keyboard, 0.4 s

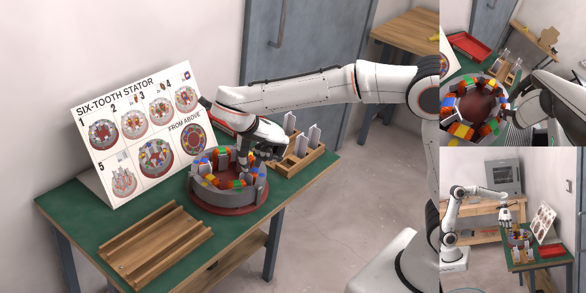R 131 838 1004, -3 100 -1, 74 3 67, 6, tips 31 45 177, 30 89 179, 8 57 91, -14 53 84, -30 54 77. Base. Camera 961, 3 61 79, 100 -4 0

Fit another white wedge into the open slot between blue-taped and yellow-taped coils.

> d64 r12 w64 q1 l1 x1 thumb -1 0 0 index 0 -1 0
